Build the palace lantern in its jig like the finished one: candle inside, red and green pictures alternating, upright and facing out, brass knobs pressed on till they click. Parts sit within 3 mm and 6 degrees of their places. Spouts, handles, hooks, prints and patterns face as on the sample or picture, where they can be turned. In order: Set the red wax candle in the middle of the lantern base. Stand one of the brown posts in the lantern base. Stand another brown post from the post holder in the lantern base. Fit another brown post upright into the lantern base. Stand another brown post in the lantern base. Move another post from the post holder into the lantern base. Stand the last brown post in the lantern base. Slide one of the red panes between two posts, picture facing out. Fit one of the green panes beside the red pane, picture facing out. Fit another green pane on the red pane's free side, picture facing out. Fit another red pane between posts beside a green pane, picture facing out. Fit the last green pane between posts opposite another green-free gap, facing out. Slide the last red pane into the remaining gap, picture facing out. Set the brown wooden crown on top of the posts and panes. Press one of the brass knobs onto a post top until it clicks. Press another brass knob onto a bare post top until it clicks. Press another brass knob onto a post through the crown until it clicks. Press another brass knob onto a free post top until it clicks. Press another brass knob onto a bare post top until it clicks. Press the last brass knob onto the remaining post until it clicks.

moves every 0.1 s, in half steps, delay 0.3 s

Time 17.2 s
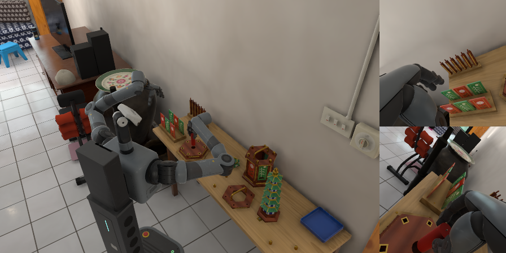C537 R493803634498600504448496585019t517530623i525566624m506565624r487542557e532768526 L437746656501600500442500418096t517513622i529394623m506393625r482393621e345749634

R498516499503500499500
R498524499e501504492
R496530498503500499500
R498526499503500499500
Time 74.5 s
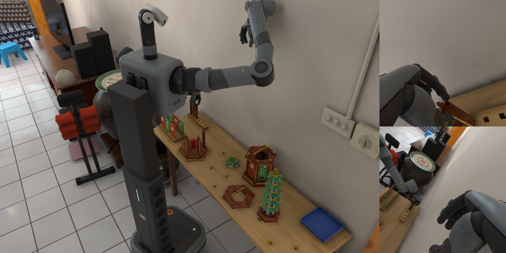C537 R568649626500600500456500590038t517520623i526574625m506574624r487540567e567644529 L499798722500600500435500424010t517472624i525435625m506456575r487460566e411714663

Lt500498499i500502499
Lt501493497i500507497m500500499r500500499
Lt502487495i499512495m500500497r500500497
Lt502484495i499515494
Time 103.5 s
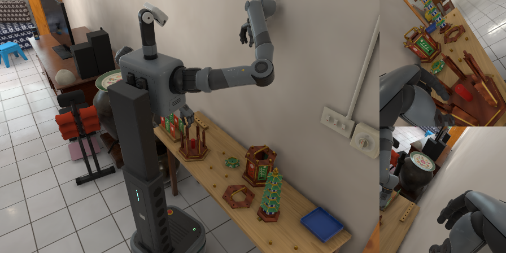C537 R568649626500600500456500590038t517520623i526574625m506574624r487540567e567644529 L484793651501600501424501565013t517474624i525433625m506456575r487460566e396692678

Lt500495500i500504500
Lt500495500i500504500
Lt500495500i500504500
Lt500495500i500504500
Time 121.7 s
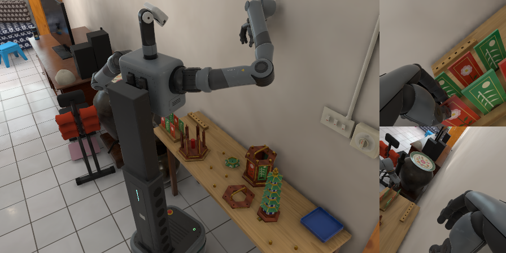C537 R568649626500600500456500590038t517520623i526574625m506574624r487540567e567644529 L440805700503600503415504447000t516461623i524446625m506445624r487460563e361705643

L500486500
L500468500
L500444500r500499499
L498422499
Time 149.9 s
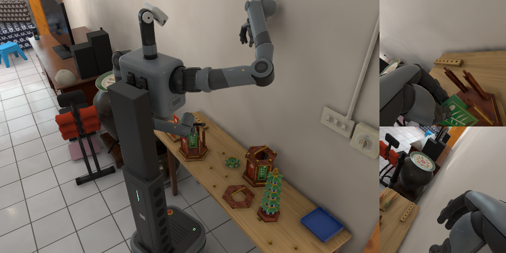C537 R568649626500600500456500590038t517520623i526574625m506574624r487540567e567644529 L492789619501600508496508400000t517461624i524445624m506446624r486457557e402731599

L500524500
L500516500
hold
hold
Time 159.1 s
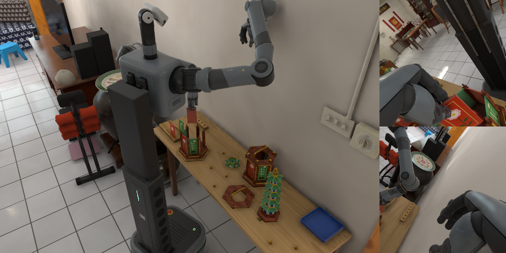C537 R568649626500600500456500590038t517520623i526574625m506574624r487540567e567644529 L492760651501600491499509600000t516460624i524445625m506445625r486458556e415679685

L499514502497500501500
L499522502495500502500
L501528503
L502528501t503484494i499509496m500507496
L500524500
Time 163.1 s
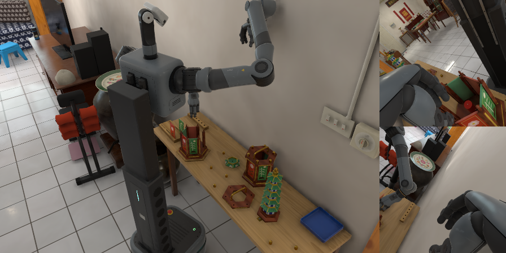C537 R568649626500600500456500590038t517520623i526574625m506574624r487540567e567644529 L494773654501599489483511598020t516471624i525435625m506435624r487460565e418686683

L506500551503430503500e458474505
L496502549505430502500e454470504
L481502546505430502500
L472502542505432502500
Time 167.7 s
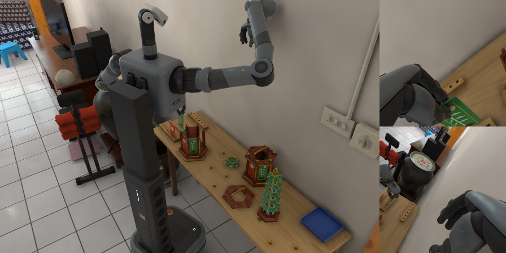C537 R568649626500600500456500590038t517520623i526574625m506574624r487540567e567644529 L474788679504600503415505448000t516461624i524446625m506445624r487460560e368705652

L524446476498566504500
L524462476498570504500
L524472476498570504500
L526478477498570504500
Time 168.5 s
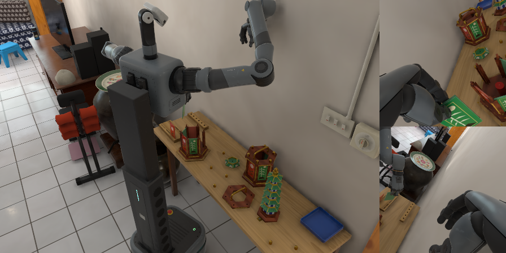C537 R568649626500600500456500590038t517520623i526574625m506574624r487540567e567644529 L482760670500600501403500524000t516461624i524446625m506445624r487458556e379671678

L528494471495570502500
L528496471495570502500
L528498473496570500500
L529500474496570500500e586524504
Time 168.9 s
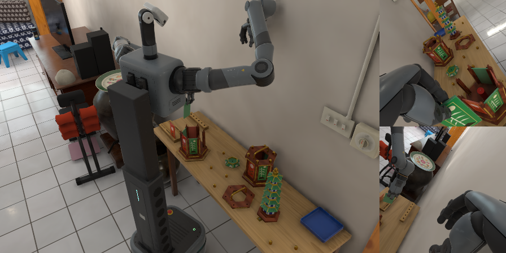C537 R568649626500600500456500590038t517520623i526574625m506574624r487540567e567644529 L487758664498600500428499570000t516461624i524446625m506445624r487458556e394669685

L528502473495570502500
L528500473497570503500
L526500472496568500500
L525502474496568500500
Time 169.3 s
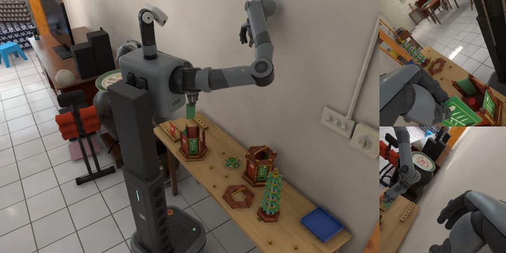C537 R568649626500600500456500590038t517520623i526574625m506574624r487540567e567644529 L492758659497600498467501594000t516461624i524446625m506445624r487458556e410675686

L523502473496570500500e589508477
L524502471496570500500e590504470
L526502472494568499500e584506465
L528506473494568499500
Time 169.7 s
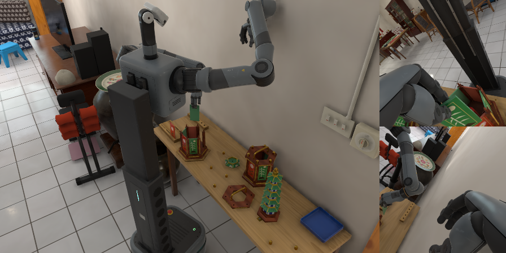C537 R568649626500600500456500590038t517520623i526574625m506574624r487540567e567644529 L498758653495600496518505598000t516461624i524446625m506445624r487458556e429680684

L524508476494562499500
L517508481496546500500
L509508489498530499500
hold
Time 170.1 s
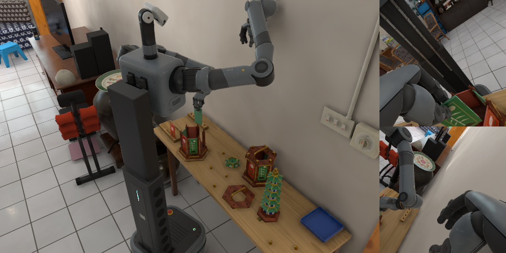C537 R568649626500600500456500590038t517520623i526574625m506574624r487540567e567644529 L504759646492600495570509571000t516461624i524446625m506445624r487458556e447681676

hold
hold
L500500500500500500500
hold
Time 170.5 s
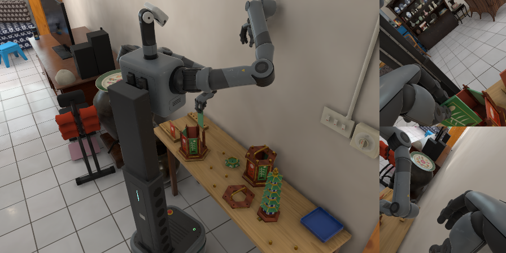C537 R568649626500600500456500590038t517520623i526574625m506574624r487540567e567644529 L506761643491599495585510551000t516461624i524446625m506445624r487458556e454682671

hold
hold
hold
L498506499
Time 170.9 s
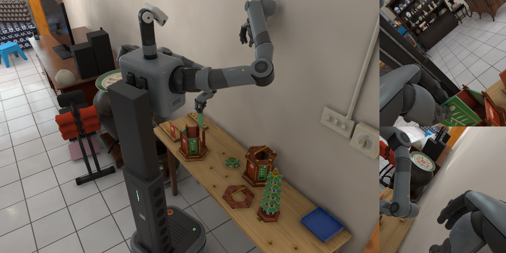C537 R568649626500600500456500590038t517520623i526574625m506574624r487540567e567644529 L506761643491599495585510551000t516461624i524446625m506445624r487458556e454682671

L498514499
L499524497501498498500
L499528497503498499500
L499528497
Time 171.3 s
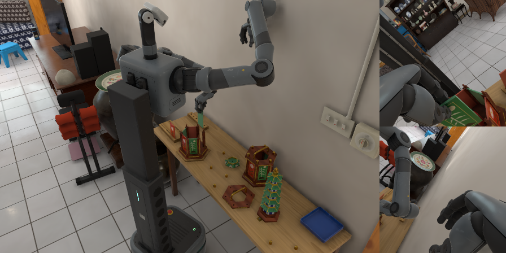C537 R568649626500600500456500590038t517520623i526574625m506574624r487540567e567644529 L506761643491599495585510552000t516461624i524446625m506445624r487458556e454683671

L498524499
L500516500
L500510500
L500506500
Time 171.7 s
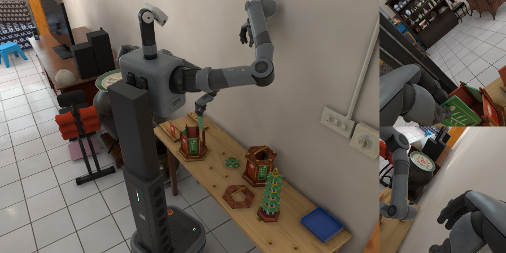C537 R568649626500600500456500590038t517520623i526574625m506574624r487540567e567644529 L506767643491600495585510552000t516461624i524446625m506445624r487458556e455685669

hold
hold
hold
L500512500
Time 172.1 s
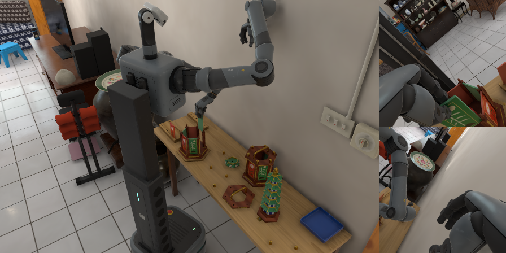C537 R568649626500600500456500590038t517520623i526574625m506574624r487540567e567644529 L506770643491600496585510552000t516461624i524446625m506445624r487458556e455687668

L500528500e507506490
L498546499
L500558500
L498566499
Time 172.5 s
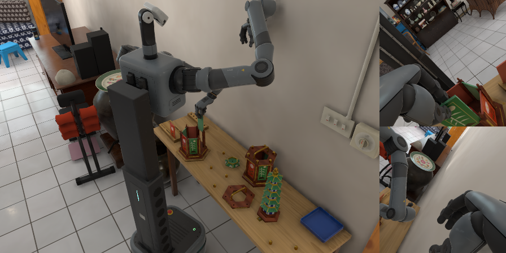C537 R568649626500600500456500590038t517520623i526574625m506574624r487540567e567644529 L506771643491600495585510552000t516461624i524446625m506445624r487458556e456687668

L500566500501500498500
L500564500
L498558499
L500548500
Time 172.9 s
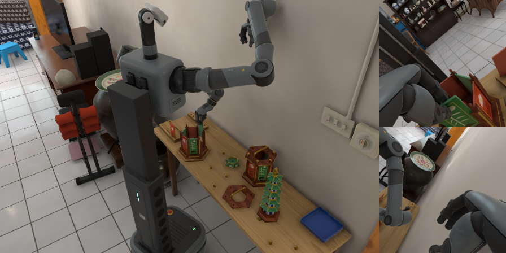C537 R568649626500600500456500590038t517520623i526574625m506574624r487540567e567644529 L506784643491599495584510553000t516461624i524446625m506445624r487458556e458693662

L500536500
L500524500
L500516500
hold
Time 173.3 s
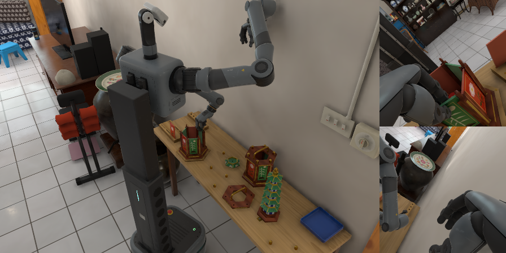C537 R568649626500600500456500590038t517520623i526574625m506574624r487540567e567644529 L506796643492600495584510553000t516461624i524446625m506445624r487458556e462699651

hold
hold
hold
Lt502491497i500505498m500503499
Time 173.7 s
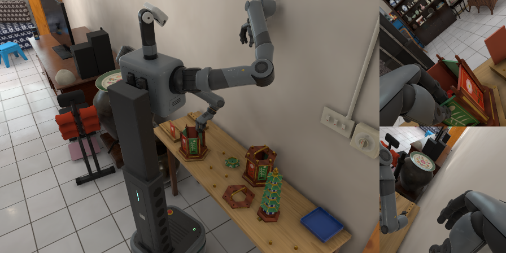C537 R568649626500600500456500590038t517520623i526574625m506574624r487540567e567644529 L506799643492600495585509553000t516461624i524446625m506445624r487458556e463701647

L499500502t501500500i500501500m500501500
Lt500501500i500499500m500499500
L499498502t500501500i500499500m500498500
L500482500t500502500i500498500m500498500
L499462502500498500500t500502500i500497500m500497500e485476548
L493442506500488500500t500508500i501491500m500492500r500501504e472466573
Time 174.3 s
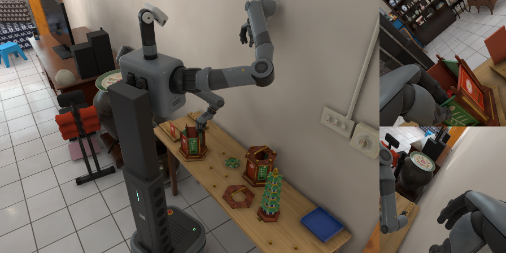C537 R568649626500600500456500590038t517520623i526574625m506574624r487540567e567644529 L506799643492600496585509552001t516462624i524445625m506445624r487458556e463701647

L483434508502474501500i501491499r500501505e454464582
L473448512504454500500i501494499r500501505
L466470518504438500500r500501506
L461484520504430502500r500501505
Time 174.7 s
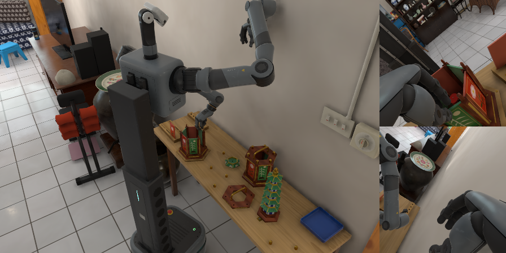C537 R568649626500600500456500590038t517520623i526574625m506574624r487540567e567644529 L506791643492600496583509556009t516466624i525441625m506440624r487458557e460697657

L462490522504430502500r500500504e411488552
L462494520504430500500e408484544
L462496520504430500500e405484536
L462496520504432500500
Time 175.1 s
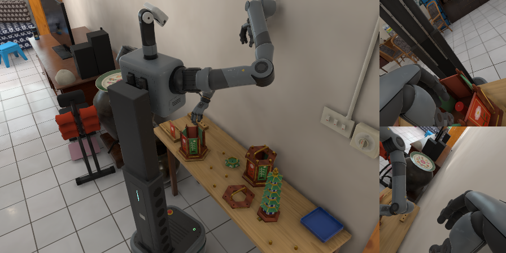C537 R568649626500600500456500590038t517520623i526574625m506574624r487540567e567644529 L500784646494600497559506581020t516471624i525435624m506435624r487460564e443693672

L462496520504432500500
L461498520503430497500
L461500520503430497500
L462500520503432499500e415472503
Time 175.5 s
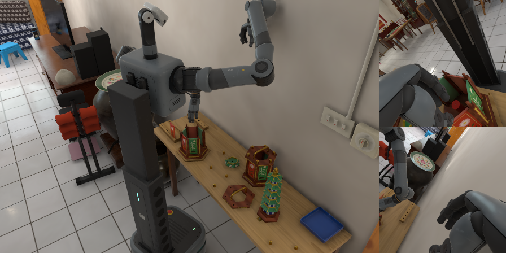C537 R568649626500600500456500590038t517520623i526574625m506574624r487540567e567644529 L491782651495600498504502600020t516471624i525435624m506435624r487460567e423689681

L462500520503430499500
L462502520503430497500
L463504519503430497500
L465504519503430497500
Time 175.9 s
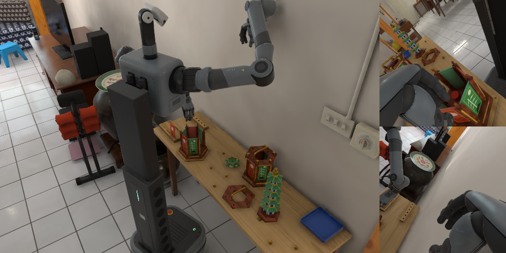C537 R568649626500600500456500590038t517520623i526574625m506574624r487540567e567644529 L483782656497600499453500588020t516471624i525435624m506435624r487460567e403684683

L464504517502432496500
L464506517500432496500
L466510518502434496500
L465514519503432497500
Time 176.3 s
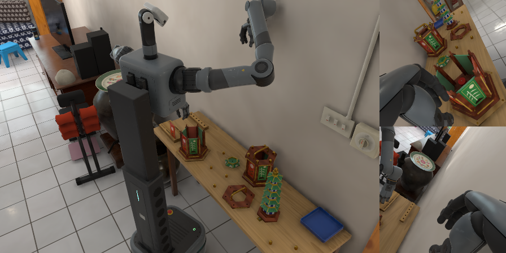C537 R568649626500600500456500590038t517520623i526574625m506574624r487540567e567644529 L476782660499600500419499558020t516471624i525435624m506435624r487460567e386680679

L464520521503430497500
L463528525502428496500
L463536525502428496500
L466550522503440499500
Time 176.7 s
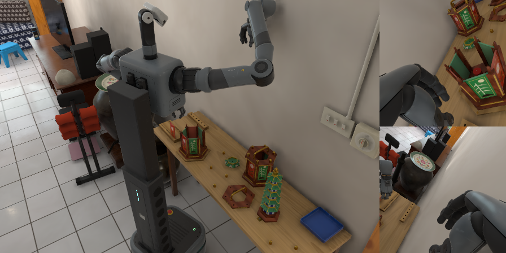C537 R568649626500600500456500590038t517520623i526574625m506574624r487540567e567644529 L468784664502600500400502506020t516471624i525435624m506435624r487460567e367691662

L473560516502456501500
L484564510502474501500
L492562503
L497548501
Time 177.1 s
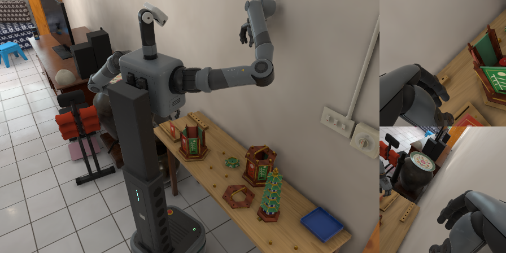C537 R568649626500600500456500590038t517520623i526574625m506574624r487540567e567644529 L460791669504600502409504458020t516471624i525435624m506435624r487460567e359707635

L499532502
L500516500
hold
hold
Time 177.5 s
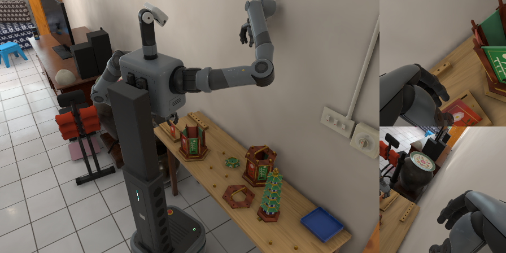C537 R568649626500600500456500590038t517520623i526574625m506574624r487540567e567644529 L458803670504600503415504448020t516471624i525435624m506435624r487460567e363715625

L500500500
Lt501496499i500501500m500502500
Lt501493499i500504500m500505500
Lt501494500
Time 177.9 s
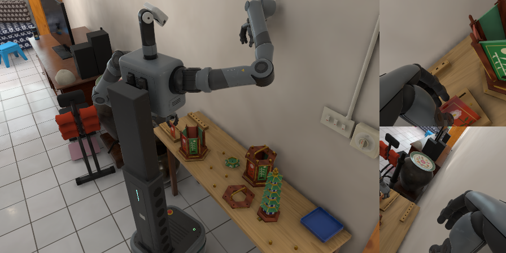C537 R568649626500600500456500590038t517520623i526574625m506574624r487540567e567644529 L458805670503600503415504448020t516471624i525435624m506435624r487460567e364716624

Lt500496500i500504500m500505500
Lt500497500i500504500m500505500
Lt500496500i500504500m500505500
Lt500496500i500504500m500505500
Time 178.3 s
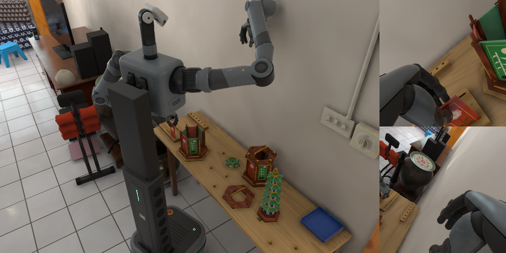C537 R568649626500600500456500590038t517520623i526574625m506574624r487540567e567644529 L458805670503600503415504448010t517465624i525438624m506439624r487460567e364716624

Lt500496500i500504500m500505500
Lt500501500i500505500m500500499
Li500505500m500499499
Lt500495499i500501500m500503499
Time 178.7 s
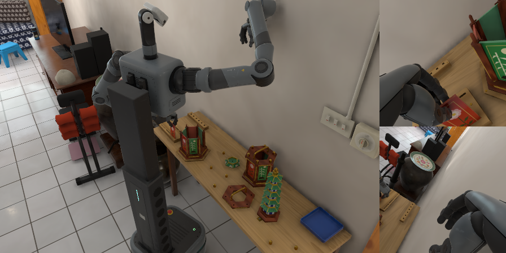C537 R568649626500600500456500590038t517520623i526574625m506574624r487540567e567644529 L458805670503600503415504448002t517462624i524443625m506444625r487460567e364716624

Lt501487496i500502498m500506498r500500498
Lt502482494i500505497m500508497r500500497
Lt502483494i499507497m500509496
Lr500500497
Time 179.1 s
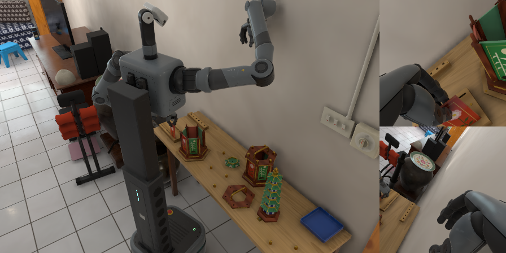C537 R568649626500600500456500590038t517520623i526574625m506574624r487540567e567644529 L458805670503600503415504448002t517464624i524446625m506445624r487460567e364716624

Lr500500497
hold
Lr500500497
hold
L500498500
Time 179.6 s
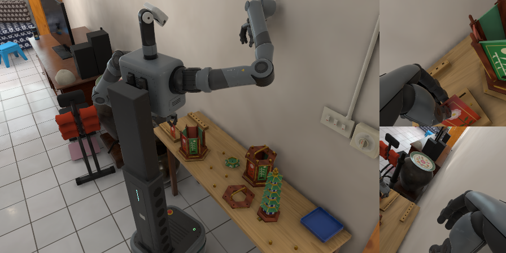C537 R568649626500600500456500590038t517520623i526574625m506574624r487540567e567644529 L458805670503600503415504448000t517461624i524445624m506446625r487459563e364716624

L500484500r500499498
L500462500
L499434502
L499412502r500499499e464456527
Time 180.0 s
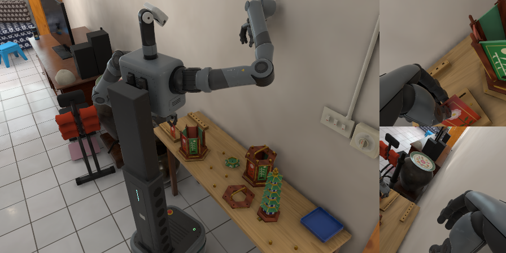C537 R568649626500600500456500590038t517520623i526574625m506574624r487540567e567644529 L458805670503600503415504448000t517461624i524445624m506446625r487459559e364716624

L500402500e463450534
L503402497500504500500
L510404492500524500500
L518410484501548503500
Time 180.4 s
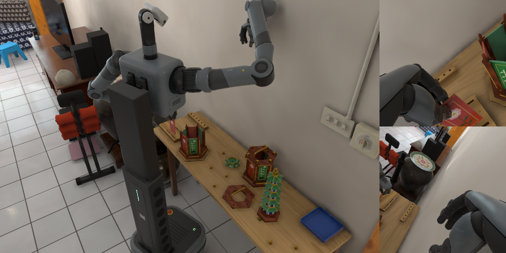C537 R568649626500600500456500590038t517520623i526574625m506574624r487540567e567644529 L458789670504600503415505448000t517461624i524445624m506446625r487458557e359709627

L525430478500564504500
L529450476500570504500
L530464476500572504500
L530472478500574504500
